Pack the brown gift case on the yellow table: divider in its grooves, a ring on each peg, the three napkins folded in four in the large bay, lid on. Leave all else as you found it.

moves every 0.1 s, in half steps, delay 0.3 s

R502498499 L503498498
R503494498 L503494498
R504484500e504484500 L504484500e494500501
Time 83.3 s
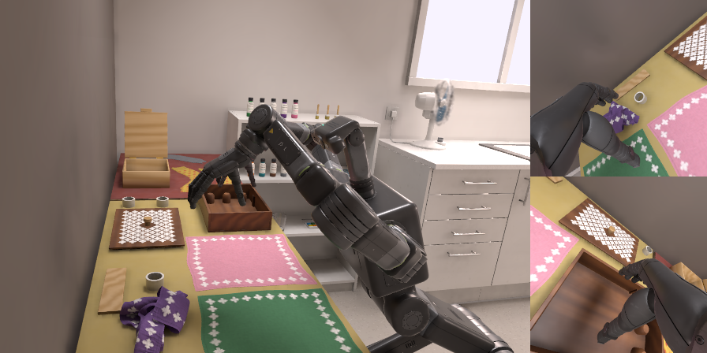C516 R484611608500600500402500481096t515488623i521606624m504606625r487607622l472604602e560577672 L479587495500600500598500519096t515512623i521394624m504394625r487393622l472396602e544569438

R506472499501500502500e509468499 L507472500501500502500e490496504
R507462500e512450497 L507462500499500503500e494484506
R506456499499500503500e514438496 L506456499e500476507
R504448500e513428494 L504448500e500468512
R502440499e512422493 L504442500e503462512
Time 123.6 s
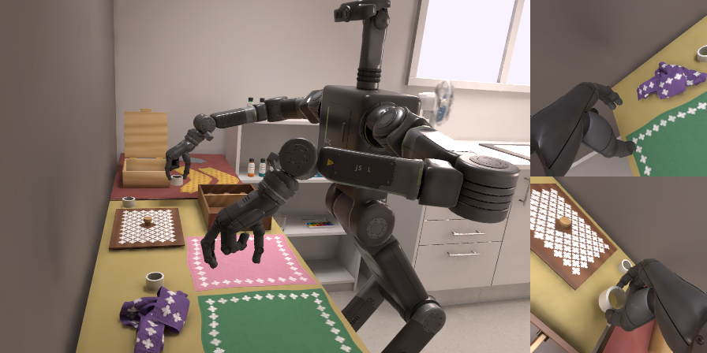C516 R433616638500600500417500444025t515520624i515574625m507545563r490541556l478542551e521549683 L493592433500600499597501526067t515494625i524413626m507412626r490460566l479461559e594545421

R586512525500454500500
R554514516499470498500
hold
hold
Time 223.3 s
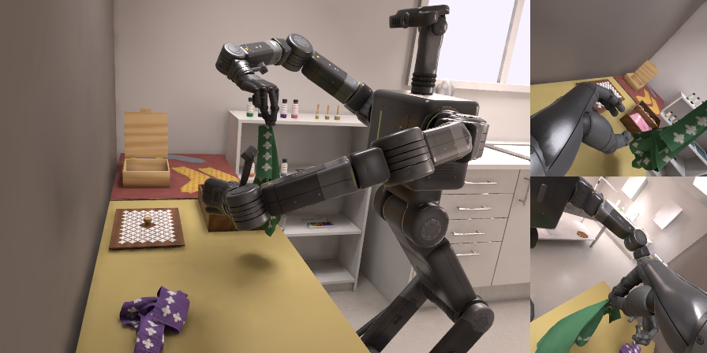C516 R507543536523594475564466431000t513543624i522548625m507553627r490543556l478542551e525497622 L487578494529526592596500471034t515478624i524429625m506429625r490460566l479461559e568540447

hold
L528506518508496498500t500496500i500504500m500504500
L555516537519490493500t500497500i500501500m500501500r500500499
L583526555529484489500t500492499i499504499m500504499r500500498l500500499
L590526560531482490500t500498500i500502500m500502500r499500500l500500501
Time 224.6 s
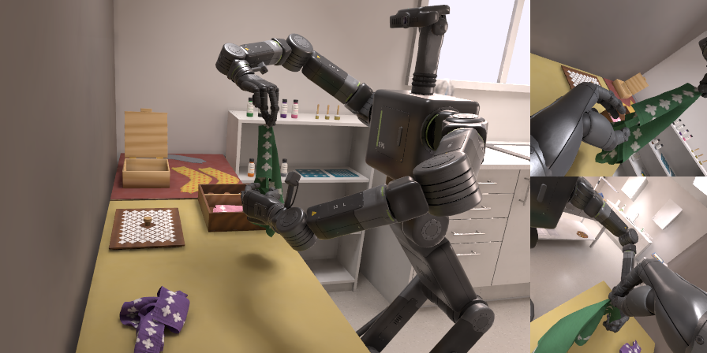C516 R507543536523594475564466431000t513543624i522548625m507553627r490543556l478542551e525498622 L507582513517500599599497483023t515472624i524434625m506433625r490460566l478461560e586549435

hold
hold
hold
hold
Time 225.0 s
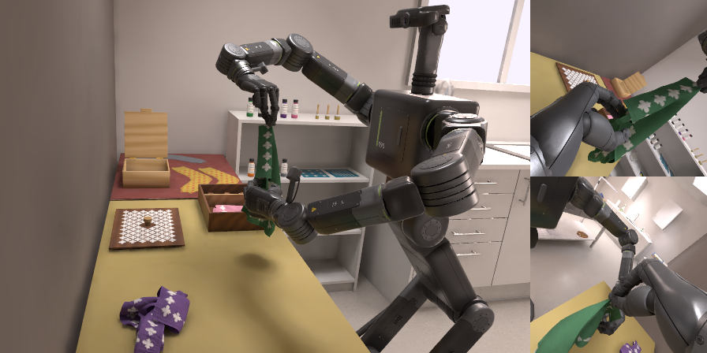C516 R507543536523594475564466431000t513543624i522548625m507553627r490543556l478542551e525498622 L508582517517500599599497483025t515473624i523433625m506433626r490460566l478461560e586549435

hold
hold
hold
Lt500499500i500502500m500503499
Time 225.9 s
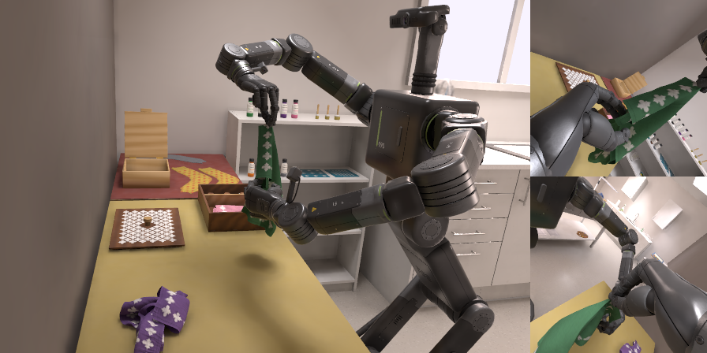C516 R507543536523594475564466431000t513543624i522548625m507553627r490543556l478542551e525498622 L508582517517500599599497483019t515471624i523437625m506437625r490460566l478461560e586549435

Lt500497500i500505500m500504500
Lt500496500i500505500m500504500
Lt500496500i500506500m500504500
Lt500496500m500505500
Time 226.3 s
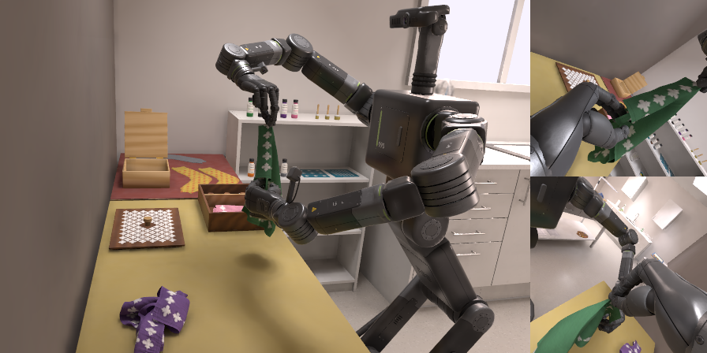C516 R507543536523594475564466431000t513543624i522548625m507553627r490543556l478542551e525498622 L508582517517500599599497483009t515467624i523443626m506442625r490460566l478461560e586549435

Lt500496500m500504500
Lt499496500i500505498m500505500
Lt499495500m500505500
Lt500494500m500505500
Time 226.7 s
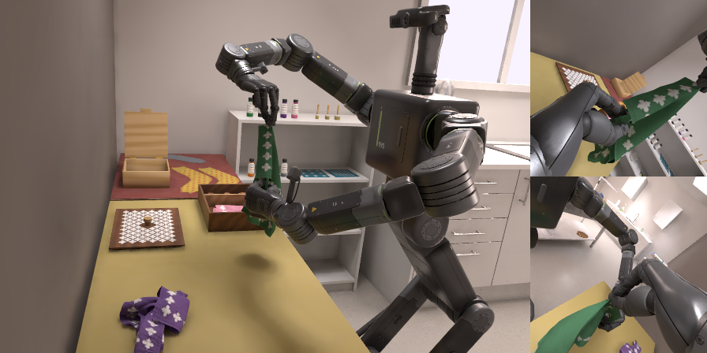C516 R507543536523594475564466431000t513543624i522548625m507553627r490543556l478542551e525498622 L508582517517500599599497483000t516462624i524448626m506447625r490460566l478461560e586549435

Lt501492497i499503499m499504497l501500499
Lt501484494i497507498m499508495r500500497l501500498
Lt502478491i496510496m498511493l501500497
Lm499510495r500500497
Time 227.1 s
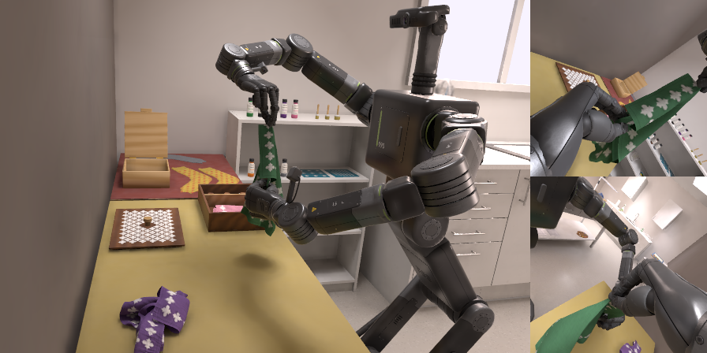C516 R507543536523594475564466431000t513543624i522548625m507553627r490543556l478542551e525498622 L508582517517500599599497483000t515462626i525450625m507449627r490460566l478461560e586549435

Lm499510495r500500497l501500497
Lr500500497
Lt503480493r500500497l500499498
Lr500500497l500500498
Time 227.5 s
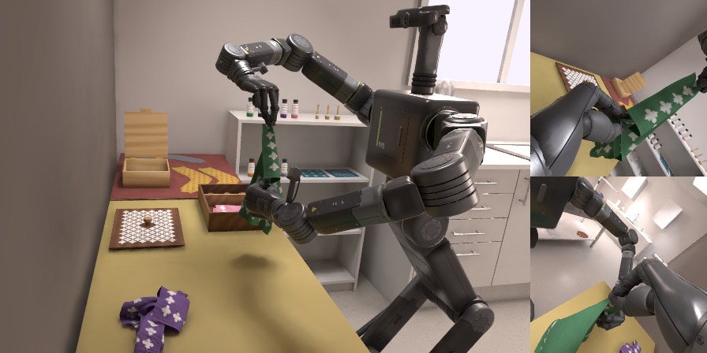C516 R507543536523594475564466431000t513543624i522548625m507553627r490543556l478542551e525498622 L508582517517500599599497483000t514460625i523450625m507450626r490460563l479461557e586549435

Ll500500498
Lr500499497l500499498
hold
Ll500499499
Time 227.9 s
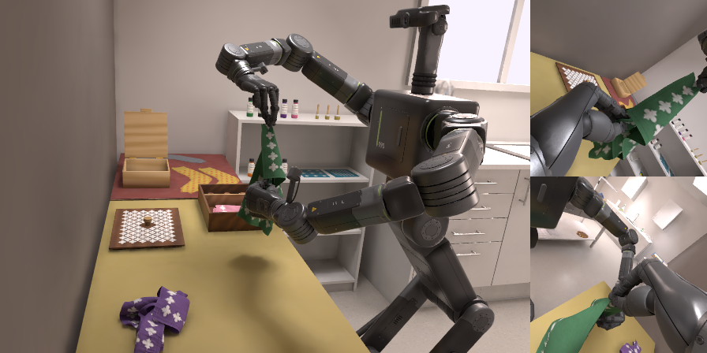C516 R507543536523594475564466431000t513543624i522548625m507553627r490543556l478542551e525498622 L508582517517500599599497483000t514460625i523450625m505450626r490460559l479461554e586549435

Lr499499499l500499499
hold
Lr500498499l500499499
hold
hold
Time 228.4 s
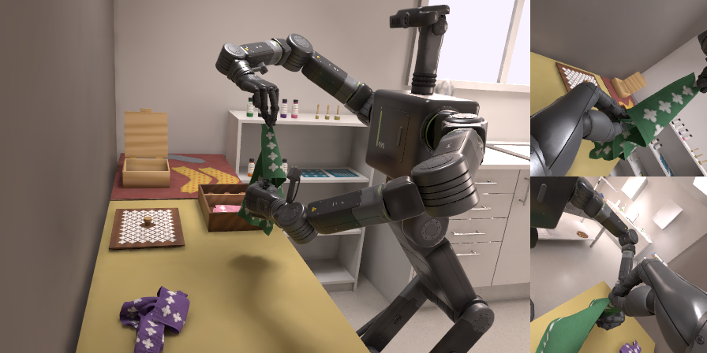C516 R507543536523594475564466431000t513543624i522548625m507553627r490543556l478542551e525498622 L508582517517500599599497483000t514460625i523450626m505450626r490458556l478459551e586549435

hold
Lr499500500
hold
hold
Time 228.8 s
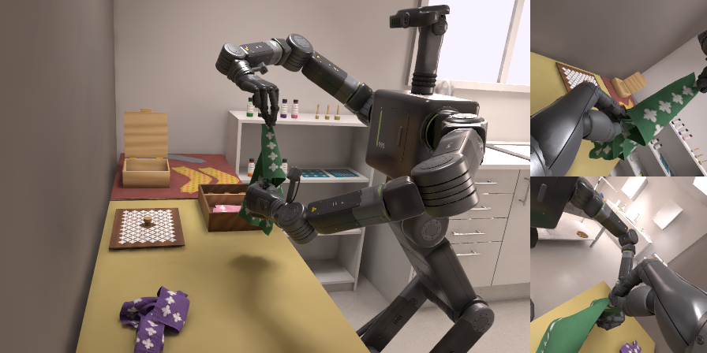C516 R507543536523594475564466431000t513543624i522548625m507553627r490543556l478542551e525498622 L508582517517500599599497483000t514460625i523450626m505450626r490457556l478458551e586549435

R497498507496506500500 L498492497497490499500
R488502515487518501500e498516546 L495486489495478499500
R475506525479532504500e501526582 L493476481492460498500
R468510531470544504500e508532601 L490466476489446497500
R466510533470544504500e513532598 L491464477488444496500
R475508525477534505500 L495474484491460496500
R482506513483524503500 L496482490493472497500t503480492
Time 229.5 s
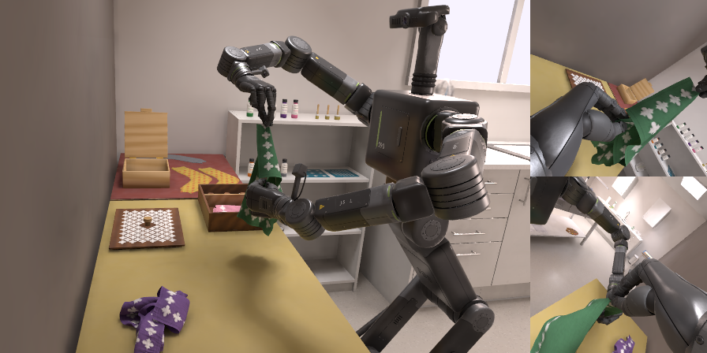C516 R503544538518591463554460426000t513543624i522548625m507553627r490543556l478542551e526501636 L505579514499504600600496502000t514460625i523450625m505451626r490457556l478458551e595551431

R485506507488520503500 L495484491495478499500
R486508508488518503500 L496484490495478499500
R487504510488518503500 L496482490495476499500
R488508512485522502500 L495478491495472499500
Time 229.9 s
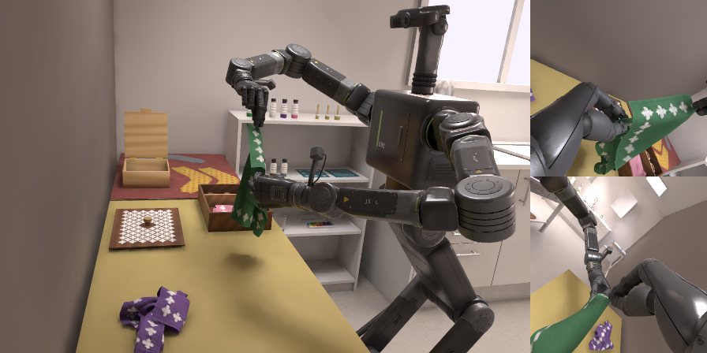C516 R498545542506585447538449423000t513543624i522548625m507552627r490543556l478542551e527506647 L503575511473510596596494528000t514460625i523450625m505451625r490457556l478458551e605563431

R481512514474534504500 L490466492492456498500
R474522518466546506500 L485454488486442497500
R471526518466550506500 L485450488486436497500
R478522514470546504500 L488452491489442497500
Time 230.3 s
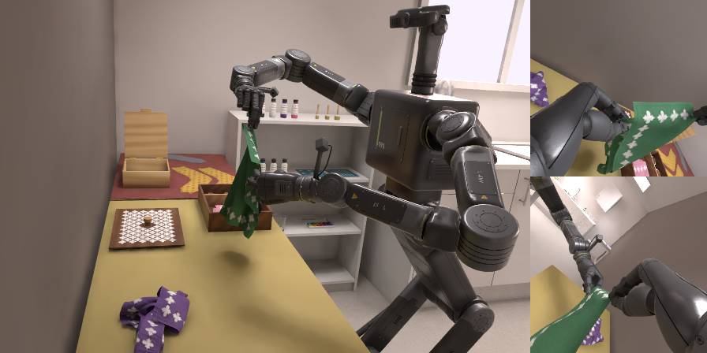C516 R495547543496579439528442423000t514543624i522548625m507552626r490543556l478542551e529512655 L501572509457515589590494544000t514460625i523451625m505452625r490457556l478458551e609579437

R481520507473540505500 L490458495490452499500
R484518505477534505500 L491462496485466502500
R487518501479532504500 L492466498480478505500
R488516500480530503500 L493470500479484508500
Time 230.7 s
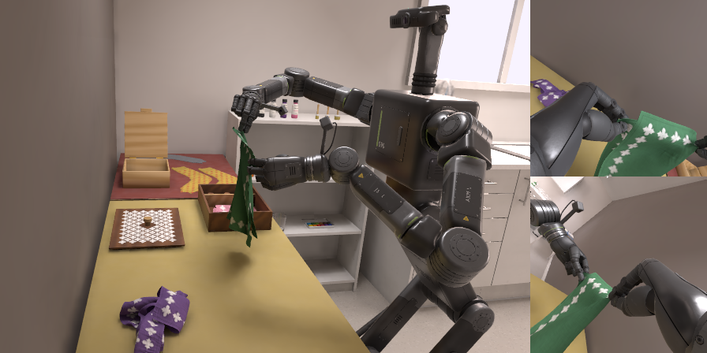C516 R489551545473564428507427432000t514543624i523548625m507552626r490543556l478542551e531533665 L497564506427523564566497575000t514460625i523451625m505453625r490457556l478458551e598593450

R491516501480530503500 L493470500477486509500
R490516499477534505500e528644473 L492468502468492513500
R491520496473538505500e537654456 L490462504458498516500
R489520493471542506500e548662433 L491460505452504518500
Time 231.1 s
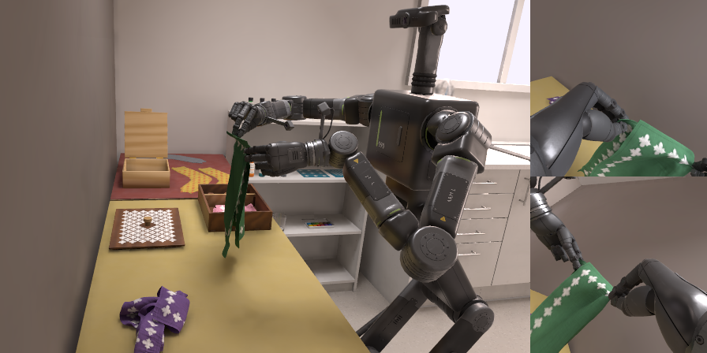C516 R485555545457554428495419442000t514543624i523548625m507552626r490543556l478542551e534558666 L495558506417527549553510584000t514461625i523452625m505453624r490457556l478458551e590593455

R490524487466548506500e570680396 L489454509445506522500
R491526485465554505500e593684361 L488448512436506525500
R491528482469550500500e593650354 L488448519432506527500
R490524480481536493500 L490448522431506528500
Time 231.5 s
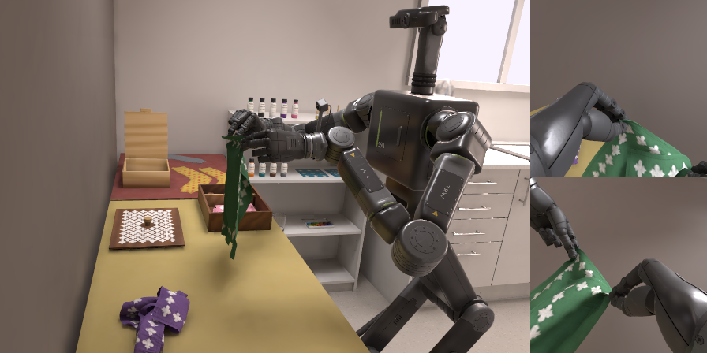C516 R482558544437540433485410460000t514543624i523548625m507552626r490543556l478542551e543588654 L493551506414531540550538578000t514461625i523452625m505453624r490457556l478458551e586587453

R492516475502508480500 L490452530432506527500e484454477
R490508476522482468500 L489454532431506526500
R486506478536468459500 L488458538431508526500
R489506478538464455500 L489464540433508525500
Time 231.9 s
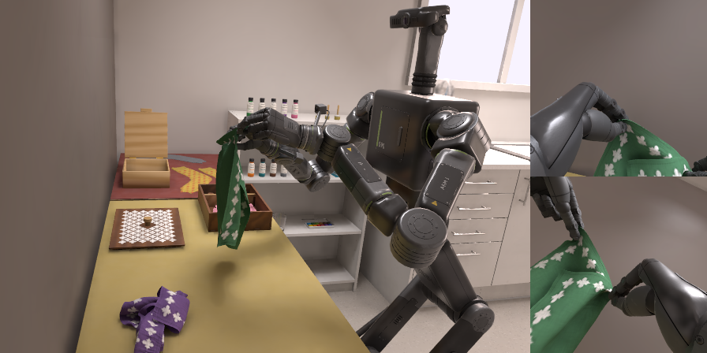C516 R479563541421532448475405481000t514544624i523548625m507552626r490543556l478542551e553607634 L490541509409531529542576550000t514461625i523452625m505452625r490457556l478458551e583579449

R495502480531470462500 L492472533445506522500
R500498484523478472500i498491496 L497480523460504515500
R504496491512486485500 L502490511479502508500
R503494498506494494500t501505498i500499499m500497498r500500502l501499501
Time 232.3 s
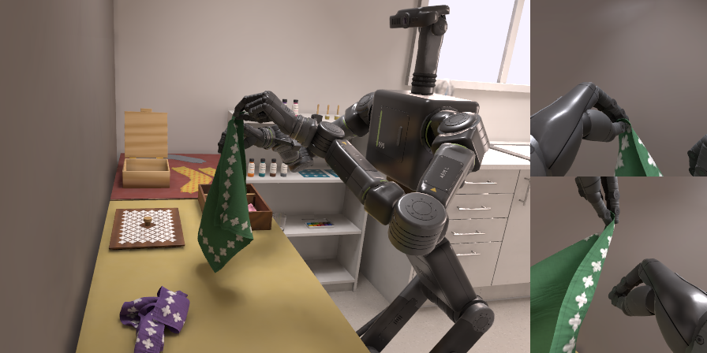C516 R478566536444561445458421456000t514544624i523548625m506550625r490543556l478542551e532581646 L487534516406527519529595509000t514460625i523452625m505452625r490457556l478458551e580571446

Rt501504499m500498499l501499502
Rt501500499i500501500m499499499r500499503l501499503
Rt501501499r500499504l500499503
Rt501502499i500499500r500499504l500499503
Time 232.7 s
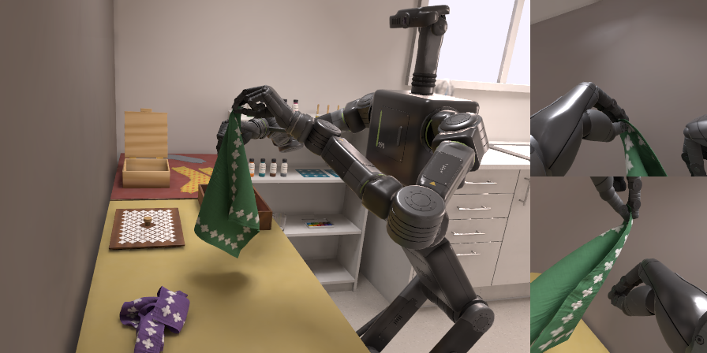C516 R478566535454570446454429446000t515544624i524549625m507551626r490542557l478541552e529574647 L486532518404524517524597496000t514460625i523452625m505452625r490457556l478458551e579570446

Rt501503499i499496499m500497499r500500502 L503496501
Rt502510497i498493498m500494498l501500500 L504496500
Rt502516494i497490497m499491496r500500498l500501498
Rt502517493i497490496m499491495r500500497l500501498
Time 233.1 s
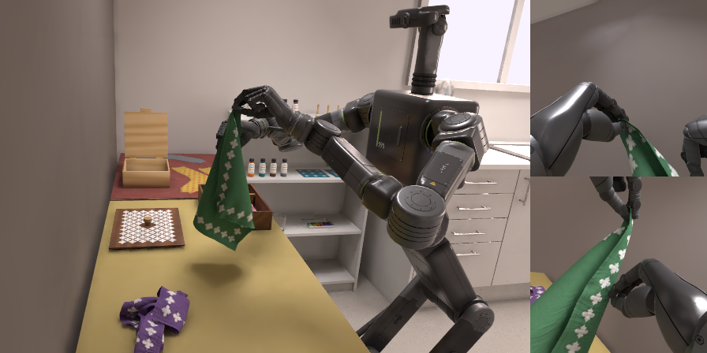C516 R478566535454571446454429446000t515543624i524550626m506551625r490541561l478540556e528574647 L486532518405524517524597496000t514460625i523452625m505452625r490457556l478458551e579570446

R502498499m500492495l500501498
Ri496492497r500501497l500501498
Rt501502499i498501500m501499499
Rt501498500i500503500m500501500r500500501l501499501
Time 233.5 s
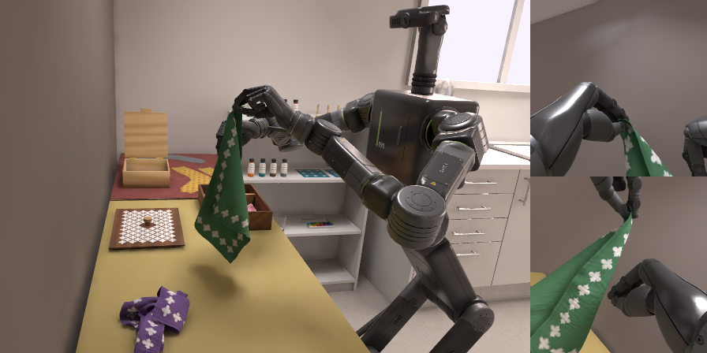C516 R478566535454570446454429446000t514545623i525548625m505549625r490541559l478541554e528574647 L487532518405524517524597496000t514460625i523452625m505452625r490457556l478458551e579569445

Rt501500500r500499504l501498503
Rt501502499i501501500m500499500r500499504l501499503
hold
Rt501501500i501504501m500501500r500500501l500500501
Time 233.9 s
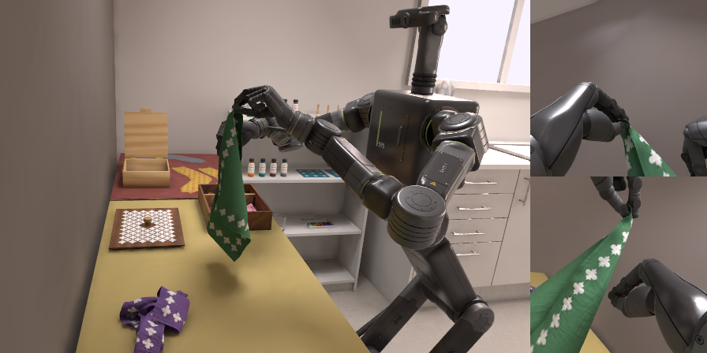C516 R478566534454570446454429446000t514543624i524548625m506551625r490542558l479541553e528574647 L487532518405524517524597496000t514460625i523452625m505452625r490457556l478458551e579569445

Rt501493501i501510502m500508500r500500502l500500502
Rt501484501i501516502m500515500
Rt501482501i502519501m500517500r500500502l500500502
Rt500488500i500514499m500511500r500500502l500500502
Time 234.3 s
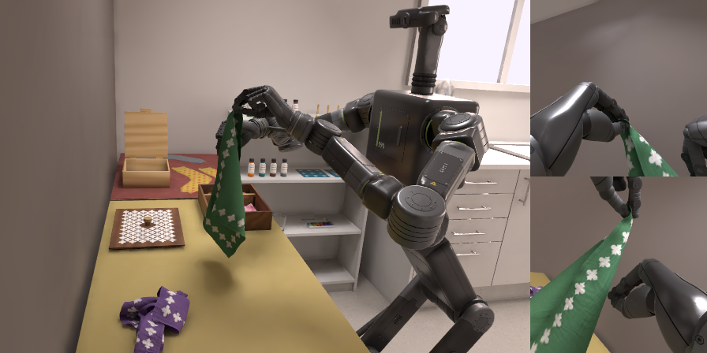C516 R478566534454570446454429446000t514543624i524549625m506552626r490541562l479540556e528574647 L487532518405524517524597496000t514460625i523452625m505452625r490457556l478458551e579569445

Ri499508499
Ri498503499r500500502
Ri499501499r500499501l500499501
hold
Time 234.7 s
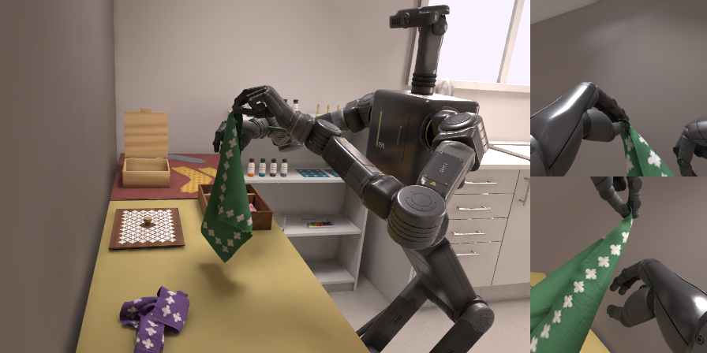C516 R478566534454570446454429446028t515525625i525568626m506569626r490541564l478540559e528574647 L487532518405524517524597496000t514460625i523452625m505452625r490457556l478458551e579569445

hold
R511486510
R525466525
R533456543493502493500
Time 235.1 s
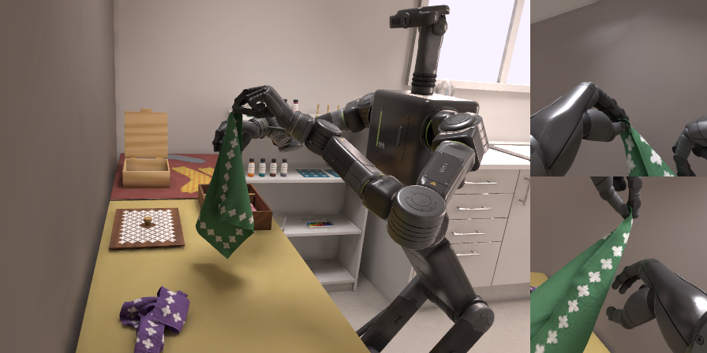C516 R478566534454570446454429446030t515524624i524569625m506570626r490540566l478539560e528574647 L487532518405524517524597496000t514460625i523452625m505452625r490457556l478458551e579569445

R533468555484506482500
R525496560471512468500
R514520557462516460500
R508536556456518454500
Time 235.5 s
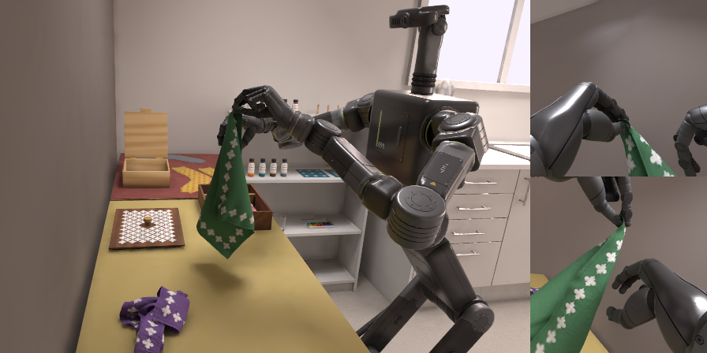C516 R482561540456570444452429449030t515524624i524570625m506570626r490540566l478539560e531572653 L487532518405524517524597496000t514460625i523452625m505452625r490457556l478458551e579569445

R507540554455518453500
R507542554455520453500e568546534
R509542553455520453500e569544528
R509542553455520453500
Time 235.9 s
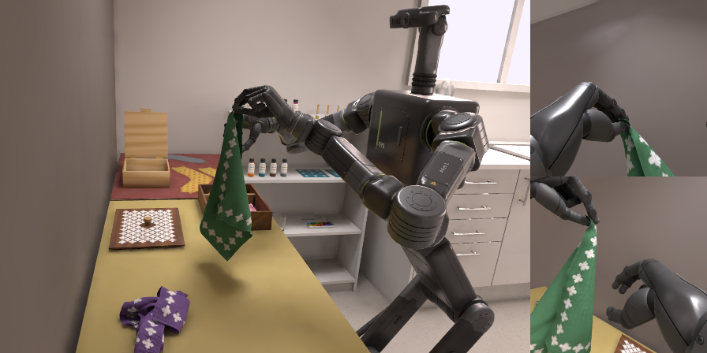C516 R485565551468565431429435473030t515524624i524570625m506570626r490540566l478539560e542581661 L487532518405524517524597496000t514460625i523452625m505452625r490457556l478458551e579569445

R511542552455518453500
R509544553454518451500 L502498499
R511542552455518453500
R509538546460518457500
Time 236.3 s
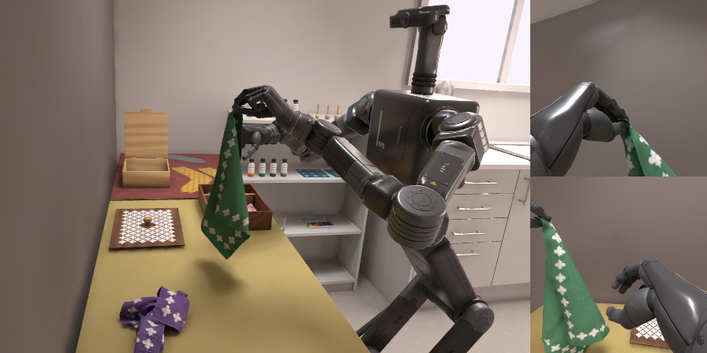C516 R487572561476550417409458500030t515524624i524570625m506570626r490540566l478539560e556590666 L487532518405524517524597496000t514460625i523452625m505452625r490457556l478458551e579569445

R509532537466516464500
R506520525478510476500
R503510512490504487500
R501500502
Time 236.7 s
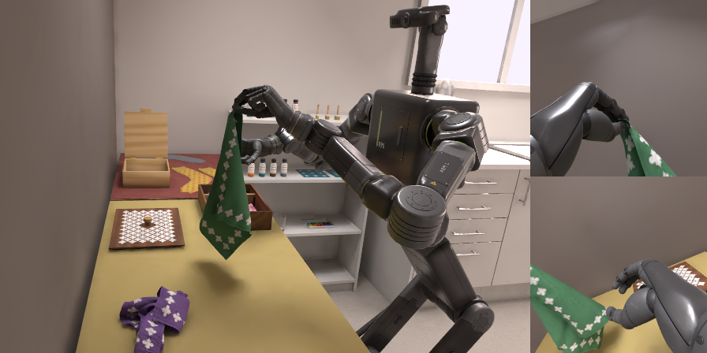C516 R488580570478531407402491520030t515524624i524570625m506570626r490540566l478539560e570596668 L487532518405524517524597496000t514460625i523452625m505452625r490457556l478458551e579569445

R501500497500500500500
R501498497
hold
hold
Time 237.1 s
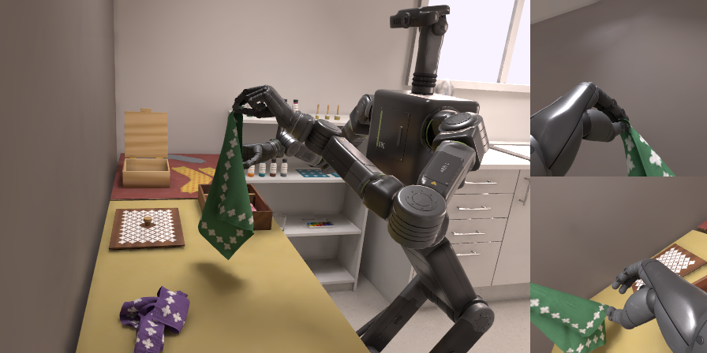C516 R489582573478526406403501523030t515524624i524570625m506570626r490540566l478539560e572597668 L487532518405524517524597496000t514460625i523452625m505452625r490457556l478458551e579569445

hold
hold
hold
hold
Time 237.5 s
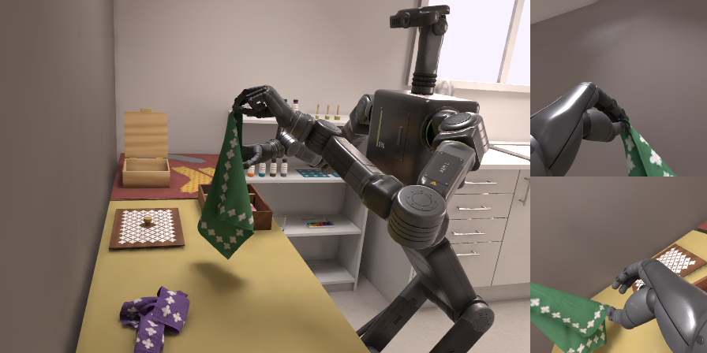C516 R489582572478526406403500523030t515524624i524570625m506570626r490540566l478539560e572597668 L487532518405524517524597496000t514460625i523452625m505452625r490457556l478458551e579569445

hold
hold
hold
hold
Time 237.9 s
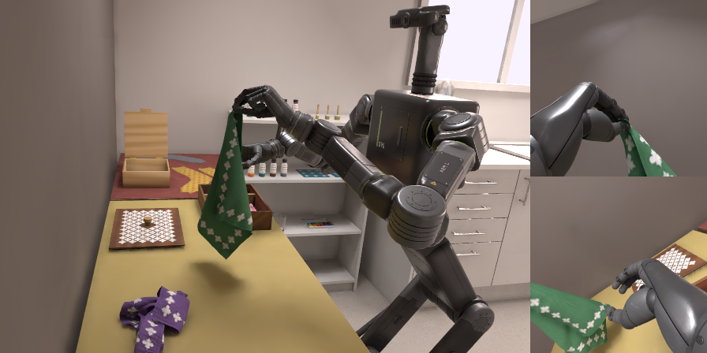C516 R489582572478526406403500523030t515524624i524570625m506570626r490540566l478539560e572597668 L487532518405524517524597496000t514460625i523452625m505452625r490457556l478458551e579569445

hold
hold
hold
hold
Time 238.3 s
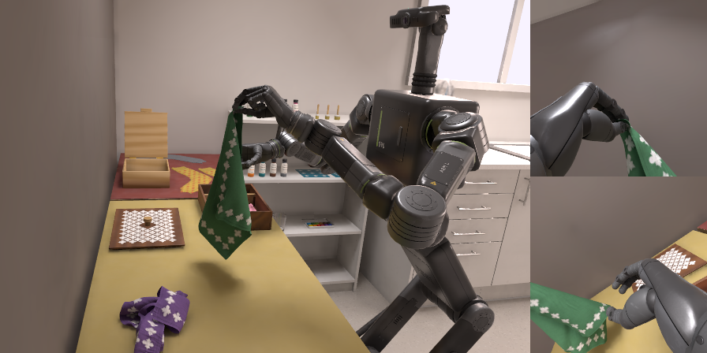C516 R489582572478526406403500523030t515524624i524570625m506570626r490540566l478539560e572597668 L487532518405524517524597496000t514460625i523452625m505452625r490457556l478458551e579569445

hold
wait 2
R492506486500494500500t500499500i500501500 L501494497498516501500e515484482
R483514473500488500500 L501488495498532501500
R478520464500484500500 L498484489500544500500
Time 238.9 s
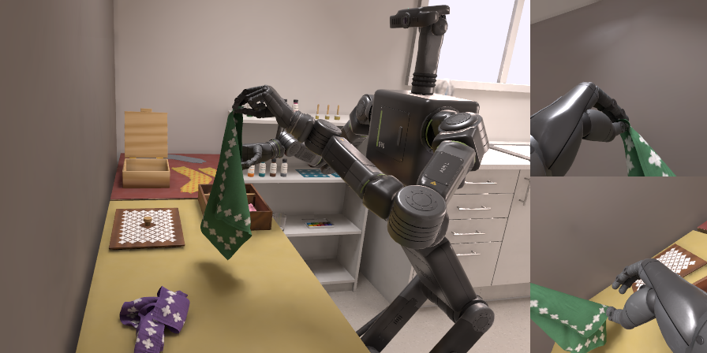C516 R489582572478526406403500523030t515524624i524570625m506570626r490540566l478539560e572597668 L487532518405524517524597496000t514460625i523452625m505452625r490457556l478458551e579569445

R476522461500484500500 L498482489500548500500
R474524462500482500500 L498484492500550500500
R473524460501482502500 L499484494500550500500
R473524460501482502500 L497484495500550500500
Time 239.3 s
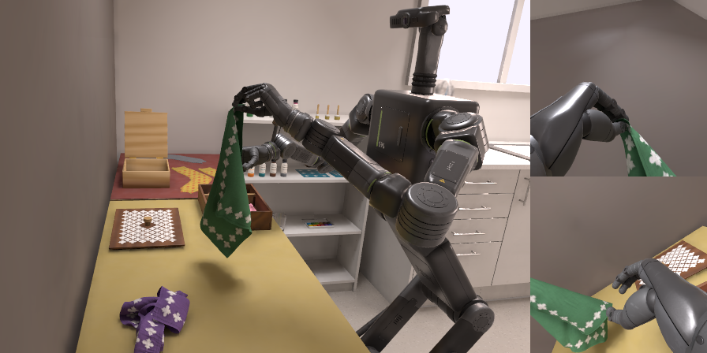C516 R486585567485525404401500515032t515523624i524570625m506570626r490540566l478539560e565595667 L486530518410524537522597491000t514460625i523452625m505452625r490457556l478458551e584567441

R474524457500482500500 L497482495500550500500
R475524459500480500500 L498482497500550500500
R475524459500480500500 L498482497501550502500
R477522462500482500500 L498482497501550502500
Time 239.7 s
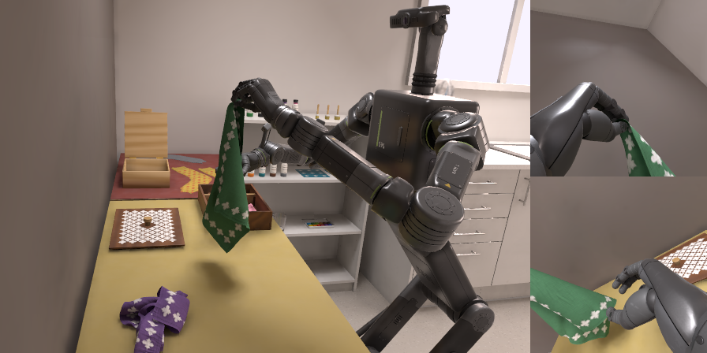C516 R481590559497526403400499503032t515523624i524570625m506570626r490540566l478539560e554590664 L486527517427524564518597484000t514460625i523452625m505452625r490457556l478458551e583570443

R478520464500484500500e423418486 L498482497500548500500e446484535
R484516470500488500500e422402484 L499484498500540500500
R485514479502492499500e429398480 L500488500500532500500
R489512486502492499500e445416475 L500490500500526500500
